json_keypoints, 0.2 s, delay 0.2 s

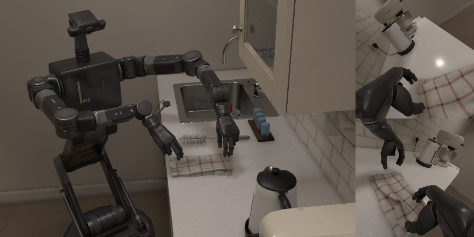R 529 141 969, 8 28 -96, 100 -1 7, 57, tips 15 11 124, 24 83 126, 7 83 125, -10 40 66, -22 39 60. L 660 293 994, -1 -6 -100, -96 29 -1, 58, tips 15 -10 125, 24 -83 125, 6 -83 126, -10 -40 66, -21 -39 59. Base. Camera 1801 -654 1875, -75 48 -45, 56 83 -4
{"right": {"points": [519.5, 107.0, 1083.4, 490.1, 141.5, 965.8, 567.1, 140.4, 971.6], "thumb": [15.1, 10.7, 124.2], "index": [23.8, 83.0, 125.5], "middle": [6.6, 82.9, 125.1], "ring": [-9.8, 40.0, 66.0], "little": [-21.7, 39.3, 60.0]}, "left": {"points": [661.1, 299.6, 1113.7, 622.9, 304.2, 993.6, 697.4, 281.5, 994.2], "thumb": [14.8, -10.5, 124.6], "index": [24.1, -83.4, 125.4], "middle": [6.4, -83.4, 125.5], "ring": [-10.0, -40.1, 65.9], "little": [-21.3, -39.4, 59.5]}, "base": [0.0, 0.0, 0.000]}

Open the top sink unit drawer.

{"right": {"points": [519.6, 104.4, 1086.7, 490.0, 139.0, 969.1, 567.4, 139.9, 975.5], "thumb": [15.3, 10.4, 124.2], "index": [23.8, 83.2, 125.5], "middle": [6.5, 83.1, 125.1], "ring": [-9.8, 40.0, 66.1], "little": [-21.5, 39.3, 60.1]}, "left": {"points": [661.7, 296.5, 1114.8, 623.4, 301.5, 994.7, 697.9, 278.1, 995.3], "thumb": [14.9, -10.2, 124.7], "index": [24.0, -83.6, 125.4], "middle": [6.3, -83.6, 125.7], "ring": [-10.1, -40.2, 65.6], "little": [-21.1, -39.3, 59.6]}, "base": [0.1, 0.0, 0.000]}
